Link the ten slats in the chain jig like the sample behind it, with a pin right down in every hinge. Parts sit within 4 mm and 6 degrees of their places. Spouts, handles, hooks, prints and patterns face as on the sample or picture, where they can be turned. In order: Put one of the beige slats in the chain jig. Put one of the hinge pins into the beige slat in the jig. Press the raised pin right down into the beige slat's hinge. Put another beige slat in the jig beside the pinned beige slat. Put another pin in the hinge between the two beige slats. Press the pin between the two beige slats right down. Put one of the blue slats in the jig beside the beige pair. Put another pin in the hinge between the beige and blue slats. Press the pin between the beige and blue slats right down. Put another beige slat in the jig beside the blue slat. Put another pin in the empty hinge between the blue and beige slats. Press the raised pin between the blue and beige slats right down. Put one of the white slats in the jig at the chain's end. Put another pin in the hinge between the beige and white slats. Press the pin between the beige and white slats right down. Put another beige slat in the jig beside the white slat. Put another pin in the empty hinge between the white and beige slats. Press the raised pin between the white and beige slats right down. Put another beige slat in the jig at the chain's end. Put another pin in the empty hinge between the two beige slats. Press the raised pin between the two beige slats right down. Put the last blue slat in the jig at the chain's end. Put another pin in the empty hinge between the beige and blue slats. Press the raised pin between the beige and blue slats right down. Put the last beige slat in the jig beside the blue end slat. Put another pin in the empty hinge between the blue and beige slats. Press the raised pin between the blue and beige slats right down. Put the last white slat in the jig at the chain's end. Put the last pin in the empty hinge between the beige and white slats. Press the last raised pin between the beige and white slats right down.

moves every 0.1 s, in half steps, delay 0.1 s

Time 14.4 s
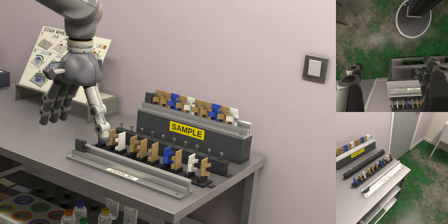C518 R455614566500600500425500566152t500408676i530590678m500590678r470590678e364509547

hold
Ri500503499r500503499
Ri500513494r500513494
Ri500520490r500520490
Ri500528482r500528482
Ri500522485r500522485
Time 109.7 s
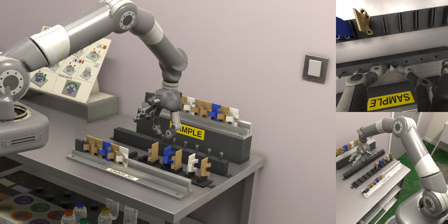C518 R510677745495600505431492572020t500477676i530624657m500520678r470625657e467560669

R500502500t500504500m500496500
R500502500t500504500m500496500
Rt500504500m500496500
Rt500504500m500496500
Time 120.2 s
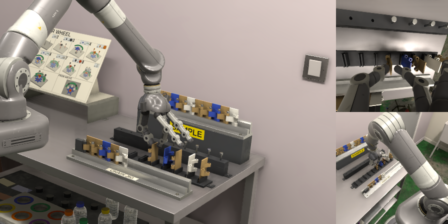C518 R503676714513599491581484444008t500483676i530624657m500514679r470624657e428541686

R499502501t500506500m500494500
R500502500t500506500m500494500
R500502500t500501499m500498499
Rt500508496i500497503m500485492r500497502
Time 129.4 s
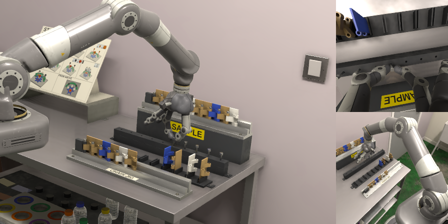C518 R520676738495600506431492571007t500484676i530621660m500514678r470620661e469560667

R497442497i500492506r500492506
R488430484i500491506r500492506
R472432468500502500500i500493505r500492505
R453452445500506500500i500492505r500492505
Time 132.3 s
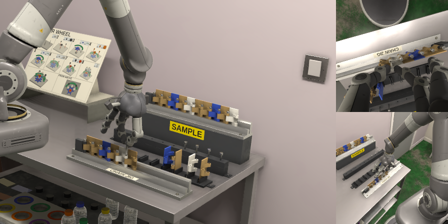C518 R479667690495599509440490579006t500485675i530601674m500514678r470598675e445520637

R500506500
hold
hold
hold
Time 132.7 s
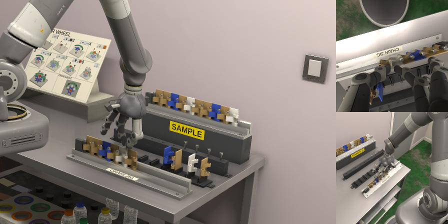C518 R479668690495599509439490579008t500484676i530601674m500515678r470598675e445520638

Rt500504498m500492497
Rt500500501m500499500
Rt500499500m500501500
R500500500t500497500m500503500
R501490499503500503500t500497499m500503499
R503480497506500503500m500503500
R506476489507500504500m500502500
R507478485507500507500t500498500i500510494r500511494
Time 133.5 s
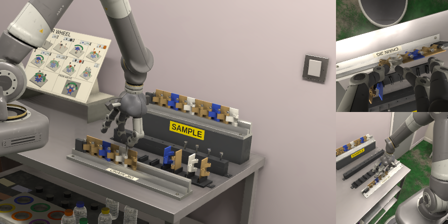C518 R479665690493599511440487579014t500481675i530601674m500518678r470598675e445519634

R509488483507500507500i500514491r500518488
R512498483507500507500i500518488r500519487
R506506489t500498500i500514489r500515488
R503510494i500510492r500510492
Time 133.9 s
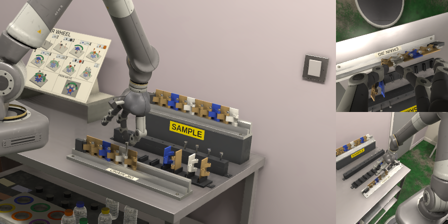C518 R481663686488598516441480578016t500479675i530616664m500519678r470615664e447520628

R500514500501500501500i500506495r500507495
R499516499i500503497r500504497
R499520496t500500501
R499528496i500501499
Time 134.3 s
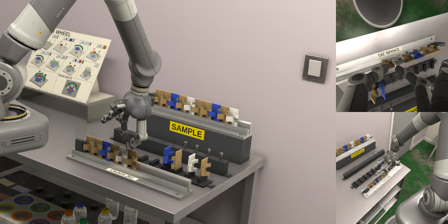C518 R481666686487598517441479578017t500478675i530623659m500518677r470624658e449521628

R499532499m500502502r500502498
R500534500i500503497m500502503r500502498
R499536499i500504497m500502503
R499536499m500503503
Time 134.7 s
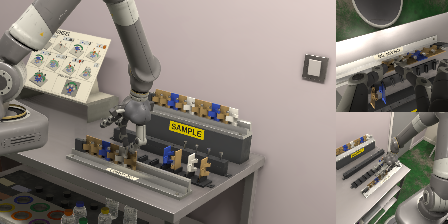C518 R481671685487598518441478577017t500478676i530622660m500518677r470623659e453524629

R500534500i500503497m500503503r500503497
R500534500i500501499
R500528500m500503503
R499526499m500503504
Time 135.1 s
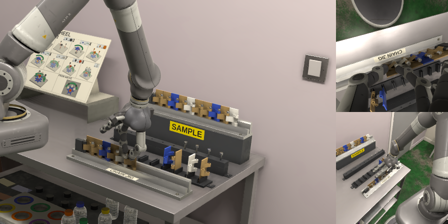C518 R481675685487597518441478577017t500478676i530625657m500519676r470622659e456526629

R499526499
hold
Rm500503505
hold
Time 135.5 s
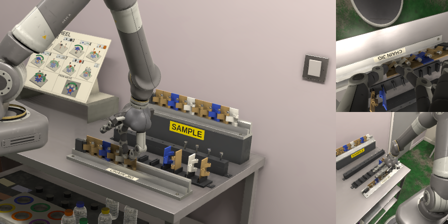C518 R481675685487597519441477577018t500478676i530624657m500519676r470622659e456526629

R499524499
R499512499m500504506
R499494499
R500470500494504500500
R503448503496512498500
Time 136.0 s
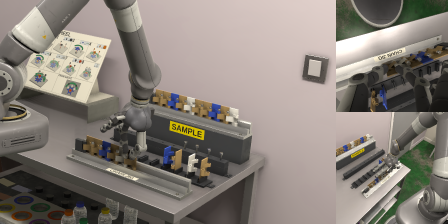C518 R481673685487597518441478578021t500478676i530624657m500522682r470622659e453524629

R513454505497530497500m500498497
R524476508499550499500m500497496
R537494512499568501500
R544500514497580500500m500499498
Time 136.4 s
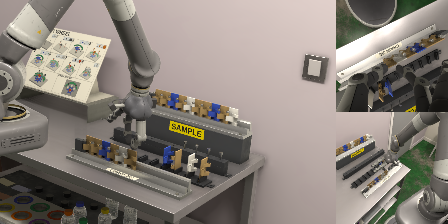C518 R485665687493598519466480592019t500478676i530624657m500520679r470622659e447520631

R542500515497586500500
R541498516499586499500
R542500515499586499500
R545500515499586499500
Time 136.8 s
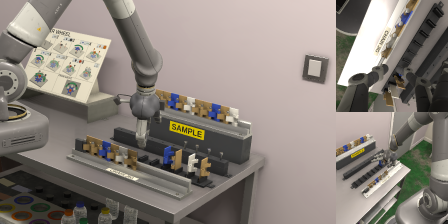C518 R495665690505598518529481594018t500478676i530624657m500519678r470622659e443520641

R544500516499586501500
R544500516499588501500
R544502516497586500500e476522579
R545502518499586499500e476528582
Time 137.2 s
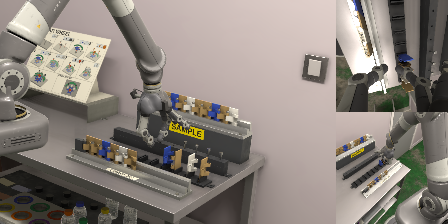C518 R505665693514599510581483556018t500478676i530624657m500519678r470622659e439524656

R545500518500586500500
R545500515499586501500
R545502515499586501500
R544502516500584500500
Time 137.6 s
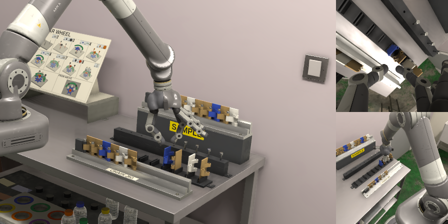C518 R515665696516599499599484494018t500478676i530624657m500519678r470622659e436532672

R538508514500572500500
R531518509500556500500
R520536506500534500500
R508546503499516499500
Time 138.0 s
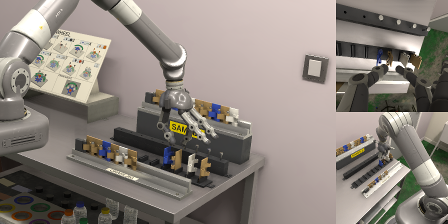C518 R523668699513599492583485447018t500478676i530624657m500520678r470622659e438543682

R503538500
R500522500501500499500
hold
hold
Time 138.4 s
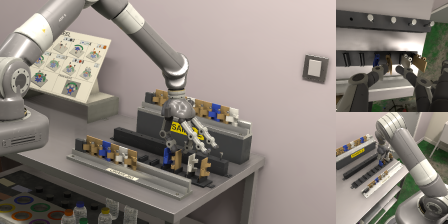C518 R524675699513599491581484444018t500478676i530624657m500519678r470622659e440546684

hold
hold
R500502500
hold
R500500500
